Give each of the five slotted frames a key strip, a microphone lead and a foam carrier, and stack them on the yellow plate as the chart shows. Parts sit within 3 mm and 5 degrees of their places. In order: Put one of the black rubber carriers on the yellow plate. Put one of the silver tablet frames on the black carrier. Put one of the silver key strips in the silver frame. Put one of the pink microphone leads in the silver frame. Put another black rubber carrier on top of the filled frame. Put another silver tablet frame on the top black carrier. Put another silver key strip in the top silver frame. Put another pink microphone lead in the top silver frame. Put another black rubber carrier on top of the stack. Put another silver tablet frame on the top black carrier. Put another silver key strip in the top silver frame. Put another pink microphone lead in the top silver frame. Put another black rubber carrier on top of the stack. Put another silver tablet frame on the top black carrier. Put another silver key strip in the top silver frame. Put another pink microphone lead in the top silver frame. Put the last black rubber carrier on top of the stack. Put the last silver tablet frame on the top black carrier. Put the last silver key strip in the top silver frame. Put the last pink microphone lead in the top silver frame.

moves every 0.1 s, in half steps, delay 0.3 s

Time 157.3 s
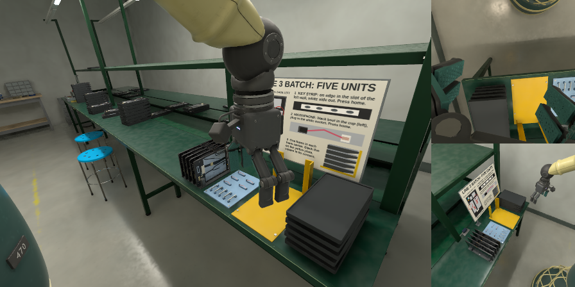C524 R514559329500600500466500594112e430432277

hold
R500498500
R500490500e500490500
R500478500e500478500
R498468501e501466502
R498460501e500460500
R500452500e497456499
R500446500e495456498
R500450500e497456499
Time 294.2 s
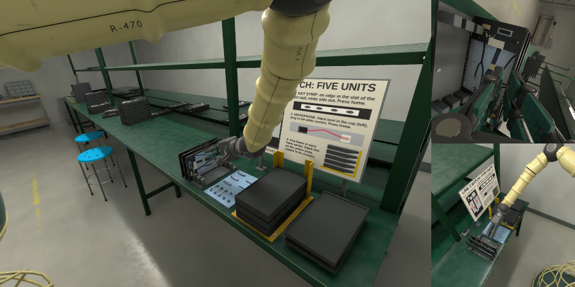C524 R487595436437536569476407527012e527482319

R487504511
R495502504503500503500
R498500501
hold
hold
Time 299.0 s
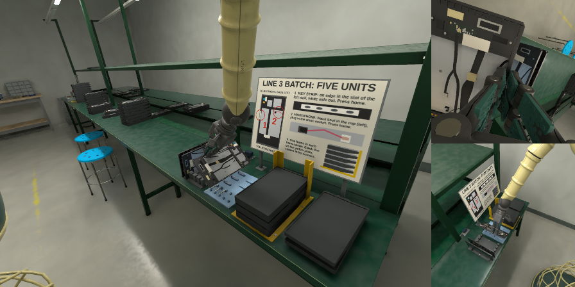C524 R489588426461580545446440559006e507441336

R522510460465500466500e373468602
R524510460465500468500e370482601
R533514450467500471500e381500595
R544516438472500474500
R556516429481500481500
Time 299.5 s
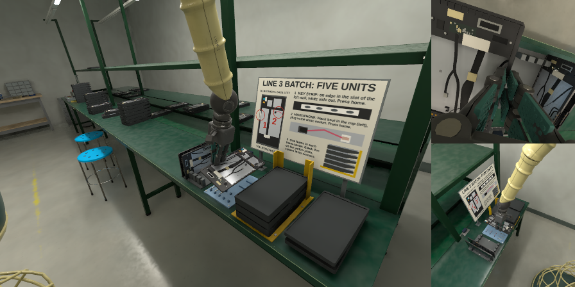C524 R496591415488598518435478573006e477426361

R561516426490500491500
R563516425
R563516431
R559514462
R554514496
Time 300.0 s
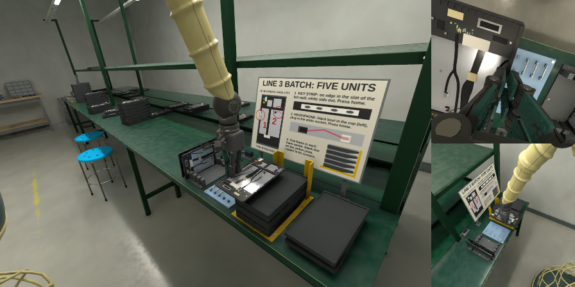C524 R509594398503600501433501575006e463427374

R541510520
R529506528
R515502518
R505498507499500498500
hold
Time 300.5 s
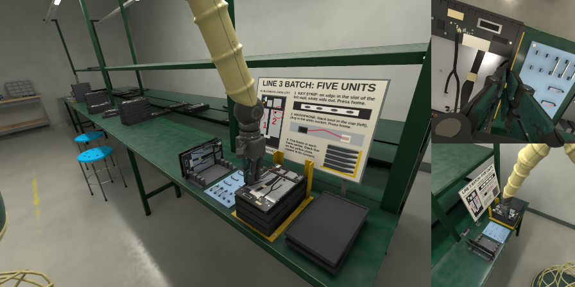C524 R522598393502600501433501575006e475432369

R498498501
hold
R500504500
R499506498
R499506498502500499500
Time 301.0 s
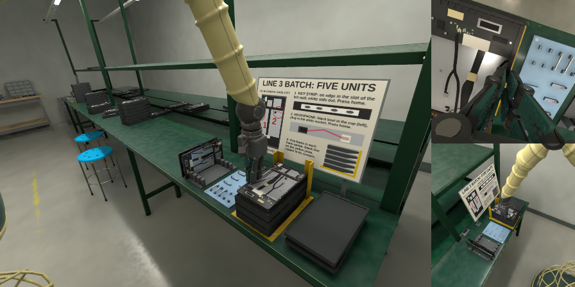C524 R524598395503600500433502575006e474433370

R499506498
hold
R499502496
R499502496498500501500
R499504498
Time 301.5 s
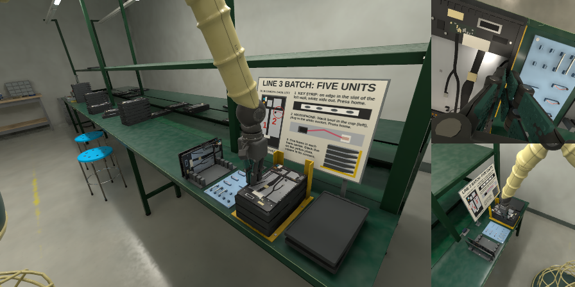C524 R524600395503600501433501575006e476434370

R500506500499500503500
R500506500
R500506500
R500504500
R500498500
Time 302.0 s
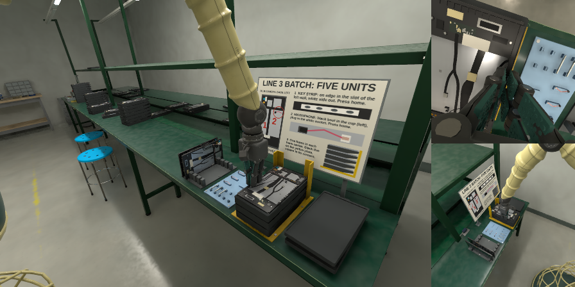C524 R524602394501600500433501575006e476436370

hold
R500498500500500500500
hold
hold
hold
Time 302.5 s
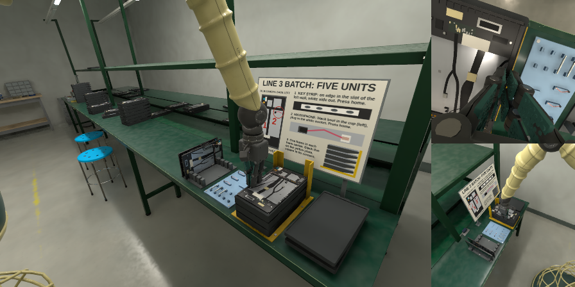C524 R524602394501600500433501575006e477436370

hold
R500498500500500500514
R500498500500500500504
hold
R498492501
R498484501
hold
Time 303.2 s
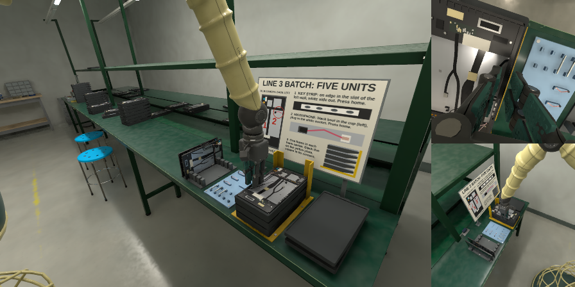C524 R524602394501600500433501575013e477436370

R499496498
hold
hold
R481498513
R459498527
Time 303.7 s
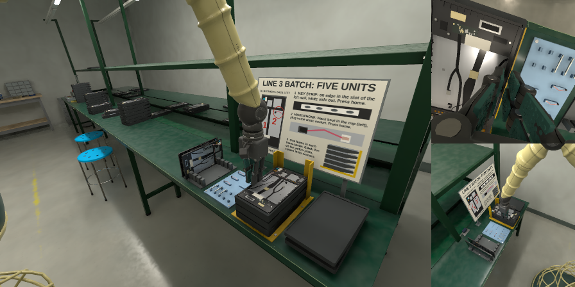C524 R524599394501600500433501575010e476434370

R440500540
R429506546
R427524547501500502500
R432544543
R443560537
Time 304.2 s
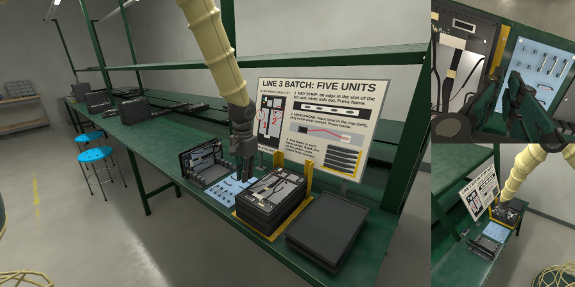C524 R515600401501600500433501575010e471434373

R457564530
R472556518
R487542507
R496522501
R500508500
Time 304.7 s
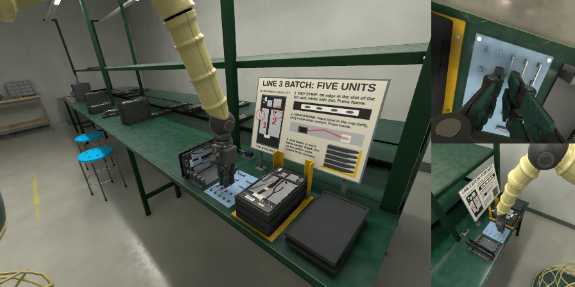C524 R500613411500600500433500575010e463443384

hold
hold
R500502500
R500508500
R500510500
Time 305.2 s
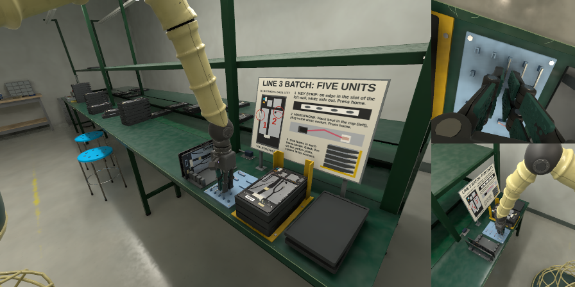C524 R499618411500600500433500575010e465448386

R500508500
hold
hold
hold
R500500500500500500490
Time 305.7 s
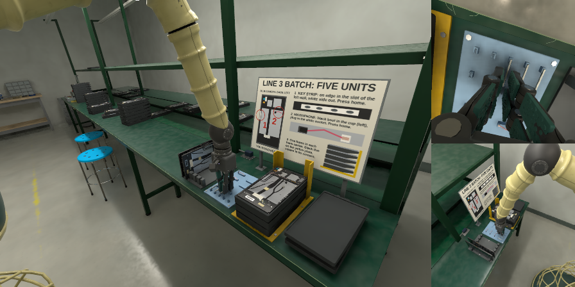C524 R500619411500600500433500575010e465449386

hold
hold
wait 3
R510476499
R527454497
R554438491
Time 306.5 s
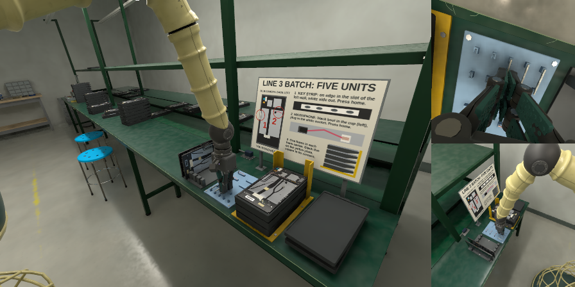C524 R500620411500600500433500575001e465449386

R576436488
R589436488e522468467
R591440487e522476471
R592454489e531490472
R592472489500500500500e538506476
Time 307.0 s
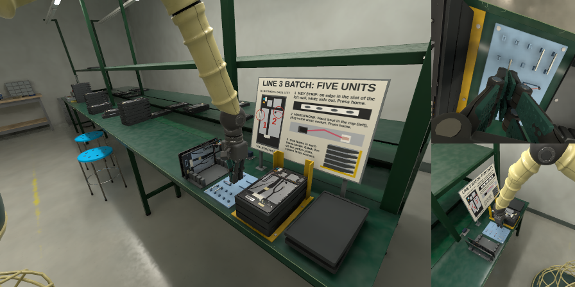C524 R512606409500600500433500574001e468442380

R574498489
R550512493
R524512496
hold
hold
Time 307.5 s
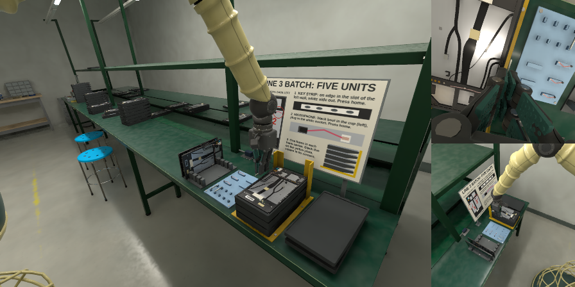C524 R535599406499600500433499574001e476440373

hold
hold
R498502501
R496502501
R496506501
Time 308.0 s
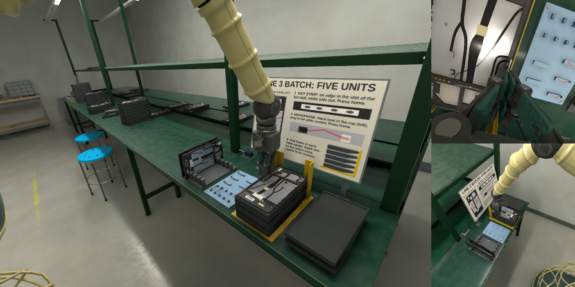C524 R537600406500600500433500574001e478442373

R498508501
R500510500
R500510500
R500498500
hold
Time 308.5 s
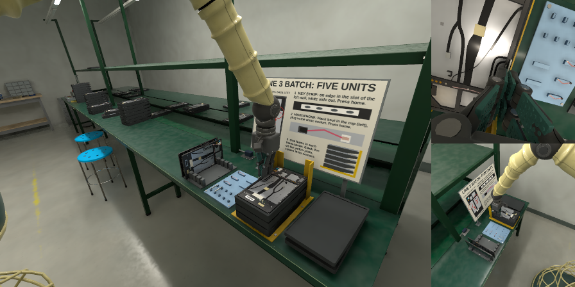C524 R536601406500600500433500574001e478443373

hold
hold
hold
hold
hold
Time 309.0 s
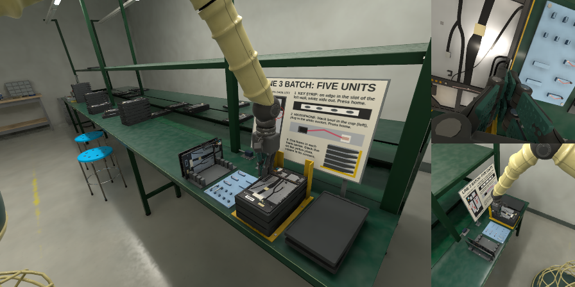C524 R536601406500600500433500574001e479443373

hold
R500498500500500500514
hold
R500496500500500500503
R499496498
R499492498500500500485
hold
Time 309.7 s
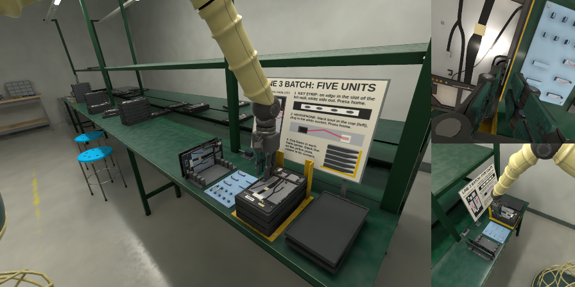C524 R536601406500600500433500574019e479443373

R500500500
R500506500
R500510500
R498508501
R498506501
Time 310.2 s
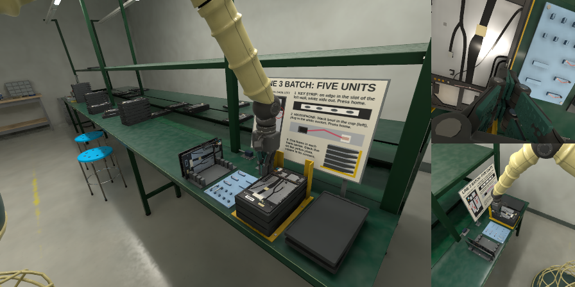C524 R536600406500600500433500574000e478442373

hold
hold
R493494505500494500503
R482484509500486500500
R468484518502476499500
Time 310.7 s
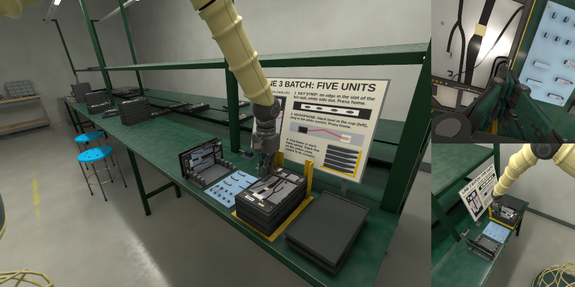C524 R536602406500600500433500574000e479443373

R456492524501466497500
R447496529501456497500
R438498535503448497500
R434498536503444497500
R432498537503444497500
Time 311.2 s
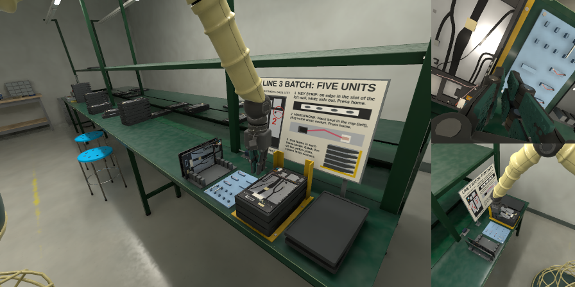C524 R529599410501600501419500559008e476440373

R436502535503446497500
R441510531503446497500
R451520528504444499500
R458526525504444499500
R459530523503444497500
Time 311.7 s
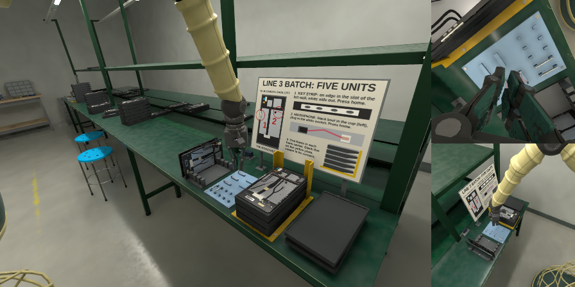C524 R513599419503600504401502517008e472436374

R459530521505446496500
R459530521505448496500
R462528520503450497500
R469530515504456499500
R479532512504464499500
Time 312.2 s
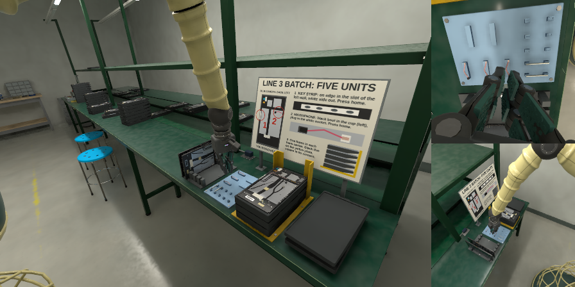C524 R500607426503600509408506461008e474441375

R489534506502474499500
R494530502502482499500
R499518503502490499500
hold
hold
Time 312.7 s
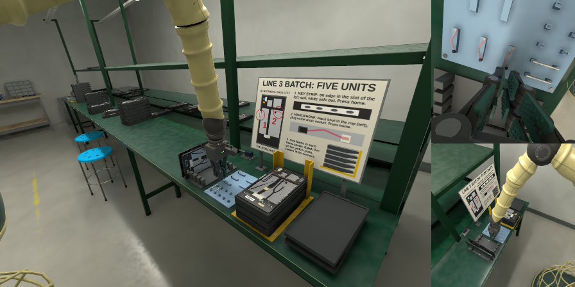C524 R494616429501599511427508432008e477448377

hold
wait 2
R499502498
R499506498500502500500
R500510500
R500510500
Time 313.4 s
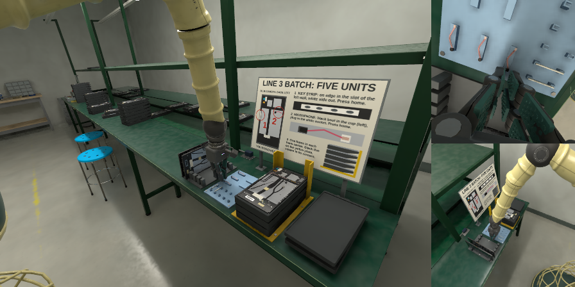C524 R494617429501599512429509430008e479450377

R500510500
R500508500
R500498500
hold
R500500500
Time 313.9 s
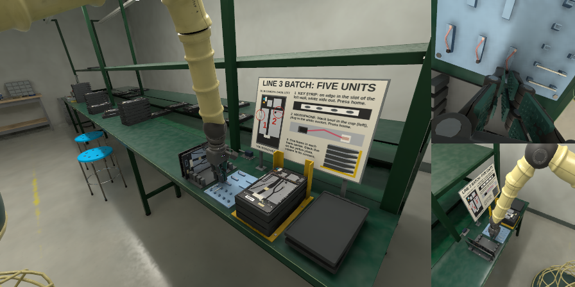C524 R494619429501599512428509431008e479452378

hold
hold
hold
hold
R498502501500500500503
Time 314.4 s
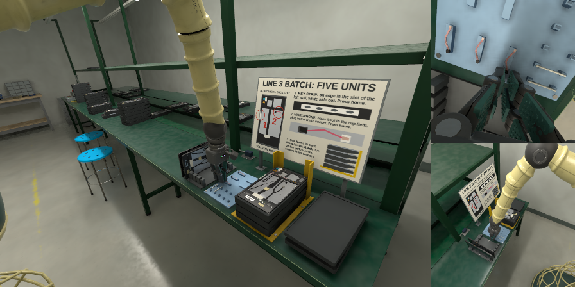C524 R494619429501599512428509431008e479452378

R498502501500500500503
R498502501500500500503
R501502502500500500496
hold
hold
hold
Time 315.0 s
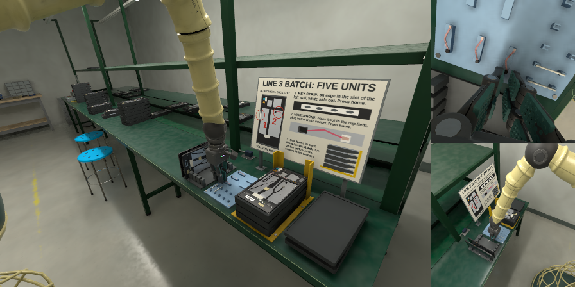C524 R494619429501599512428509431011e478452378

hold
R504484494498500501497
R515464488
R538452476497500503507
R550454468498500505500
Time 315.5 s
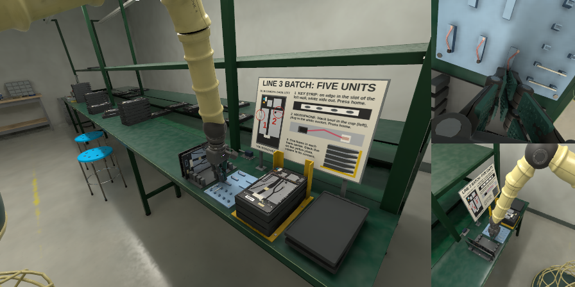C524 R495619429501599512428509431004e478451378

R533472480
hold
R497500503
R497500503500500500505
R489508506502504499500
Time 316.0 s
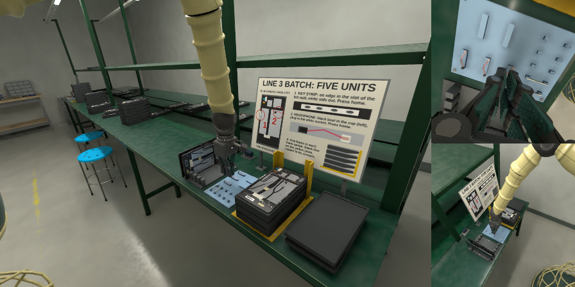C524 R502610424499599510428506431004e485444368

R481520513501508497500
R471526521501512497500
R470526523501512497500
R473524520501510497500
R479518514501508497500
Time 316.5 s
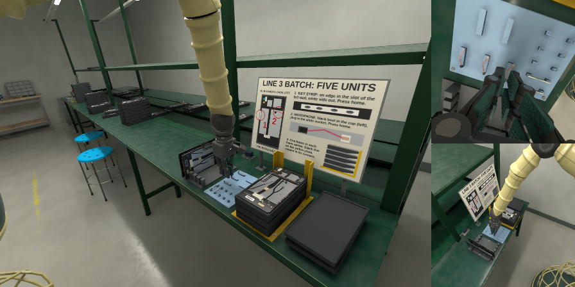C524 R501612425500599511426507433008e483446371

R488510508
R495504504500502500500
hold
hold
R499500498
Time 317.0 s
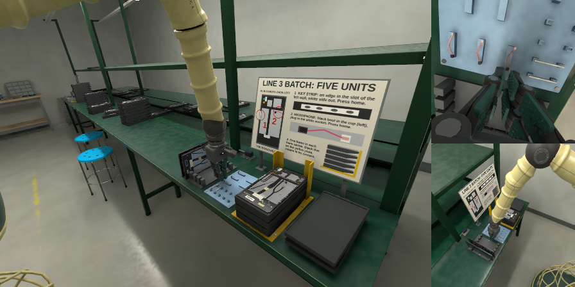C524 R495617430502599512421509439008e475449379

R499502498500498500500
R501506496500496500500
R501510497
R499510498
R498510501
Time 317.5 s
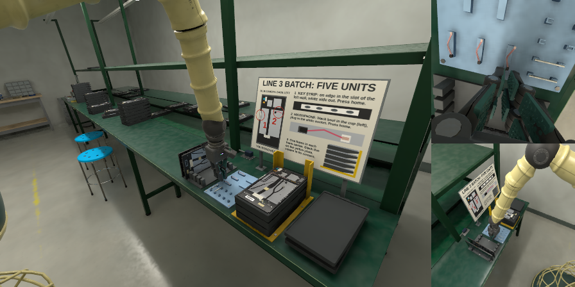C524 R495617430502599512421509439008e476450379

R498510501
R498498501
hold
hold
hold
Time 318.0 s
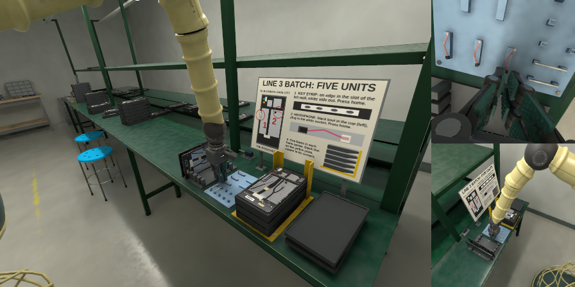C524 R495619429502599512422509438008e476452380

hold
R500500500
hold
R500502500
R500502500500500500503
R500502500500500500503
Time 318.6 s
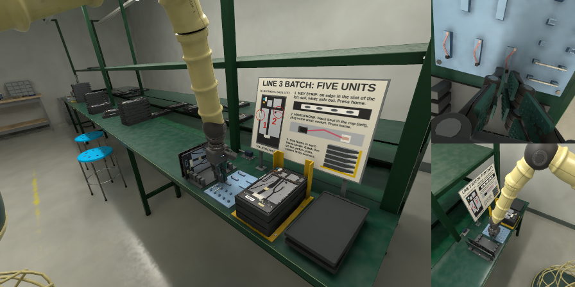C524 R495619430502599512422509438008e476451379

R500502500500500500497
hold
hold
hold
R505482496500500500497
R515462488500498500500
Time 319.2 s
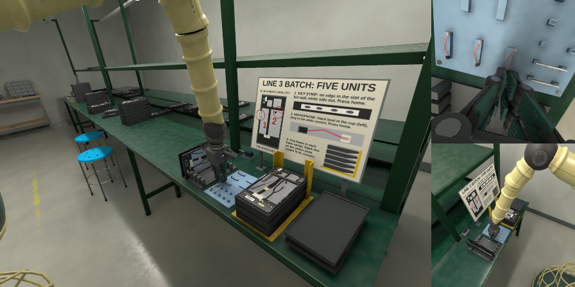C524 R495619430502599512422509438004e476451379

R538448476499494503500
R557446463496492506500
R568444459494492506500
R569446456494492506500
R569448456496492506500
